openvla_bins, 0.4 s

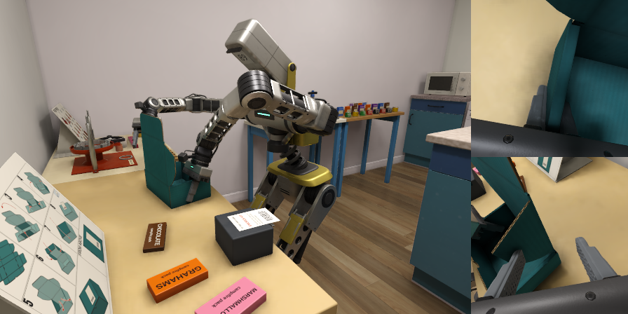R -356 -52 1077, 7 82 -56, -100 5 -5, 70. L -163 140 949, -31 95 2, -61 -22 76, 9. Base. Camera 432, -2 -96 -29

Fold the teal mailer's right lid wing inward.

138 139 94 127 55 104 162 128 128 128 128 128 128 20 128 128 128
